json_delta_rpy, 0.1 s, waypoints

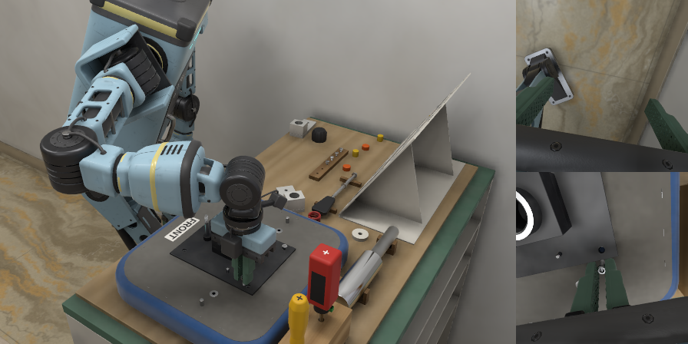R 336 -632 948, -1 0 -100, 86 -51 -1, 9. L -24 279 341, -4 9 -100, 50 87 6, 110. Base. Camera 417 -1365 1648, -6 84 -54, 100 7 0

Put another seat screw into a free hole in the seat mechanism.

{"right": {"position": {"x": 0.3, "y": 0.5, "z": -3.8}, "rotation": {"roll": 0.1, "pitch": -0.7, "yaw": 0.4}, "grip": 0.00}, "left": {"position": {"x": 0.0, "y": 0.0, "z": -0.1}, "rotation": {"roll": 0.1, "pitch": -0.6, "yaw": -0.3}}}
